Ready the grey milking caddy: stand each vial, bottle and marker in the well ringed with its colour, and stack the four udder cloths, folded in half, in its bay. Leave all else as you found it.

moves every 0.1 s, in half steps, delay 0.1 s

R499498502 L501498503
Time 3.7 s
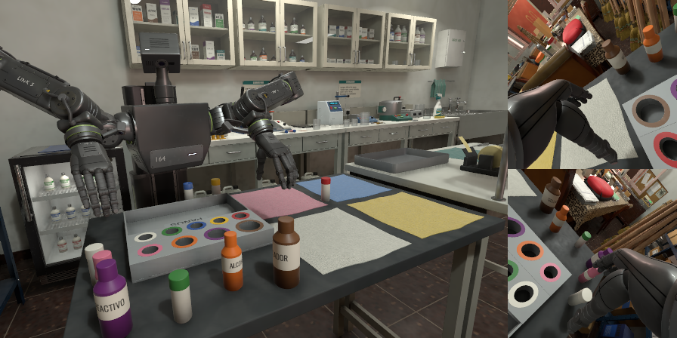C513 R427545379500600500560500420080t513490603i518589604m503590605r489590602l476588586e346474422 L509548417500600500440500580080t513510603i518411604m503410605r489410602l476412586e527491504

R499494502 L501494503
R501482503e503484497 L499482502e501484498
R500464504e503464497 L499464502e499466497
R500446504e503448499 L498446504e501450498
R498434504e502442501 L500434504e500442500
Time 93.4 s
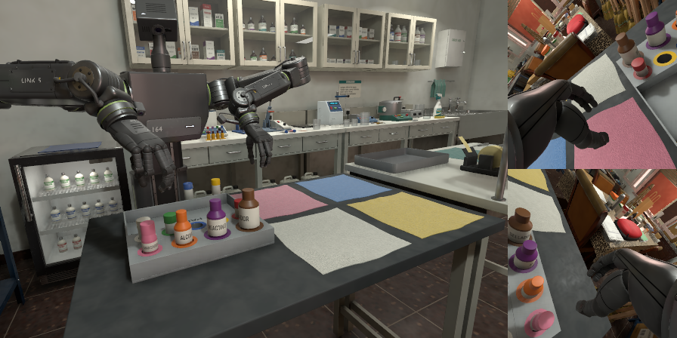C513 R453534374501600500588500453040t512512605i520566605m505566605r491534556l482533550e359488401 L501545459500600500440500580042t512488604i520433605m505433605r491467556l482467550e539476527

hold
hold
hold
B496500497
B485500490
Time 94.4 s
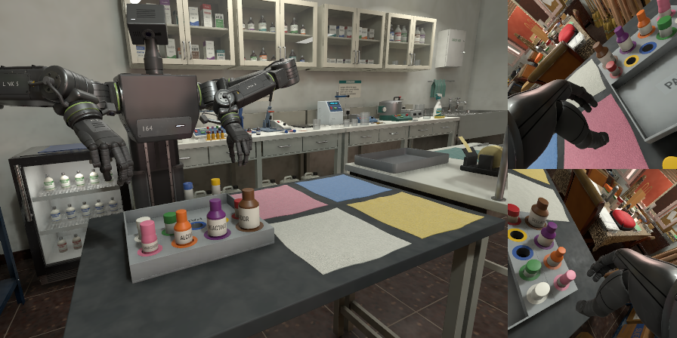C513 R426534388501600500583499444040t512512605i520566605m505566605r491534556l482533550e338487421 L482545467501600500448500586042t512488604i520433605m505433605r491467556l482467550e529476531

B452501466
B463500474
L505502498 B478500484
hold
hold
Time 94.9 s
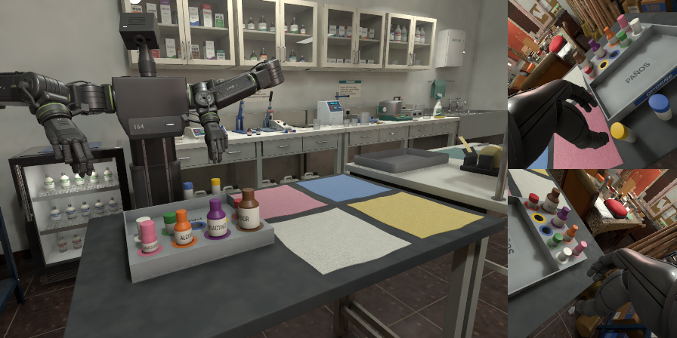C513 R402534403501600500577499436040t512512605i520566605m505566605r491534556l482533550e316488448 L465545477501600500457501590042t512488604i520433605m505433605r491467556l482467550e516476536

hold
hold
hold
hold
hold
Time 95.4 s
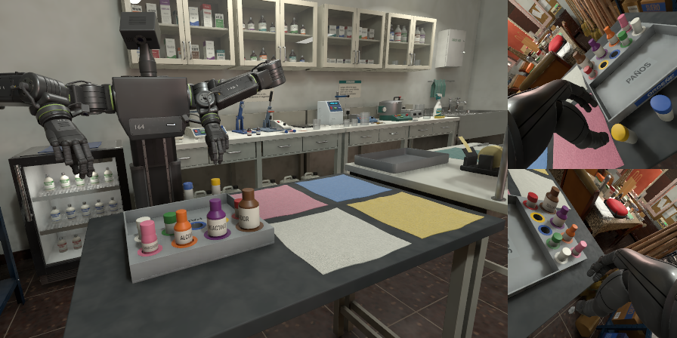C513 R402534402501600500577499436040t512512605i520566605m505566605r491534556l482533550e315488448 L465545477500600500457500590042t512488604i520433605m505433605r491467556l482467550e516476536

hold
hold
hold
hold
hold
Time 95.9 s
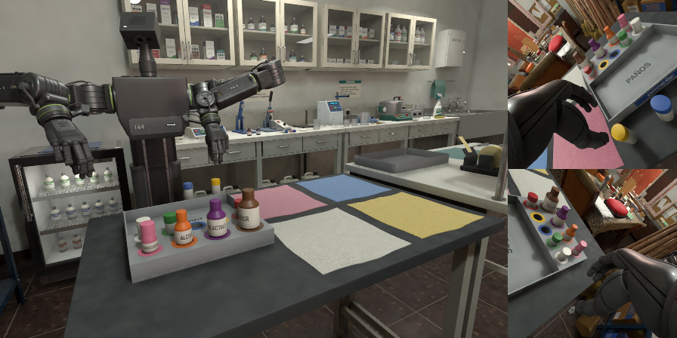C513 R403534402501600500577500436040t512512605i520566605m505566605r491534556l482533550e315488448 L466545476500600500457500590042t512488604i520433605m505433605r491467556l482467550e516476536

hold
L499504502
L498510504
L498516505
L497522507
L499530508
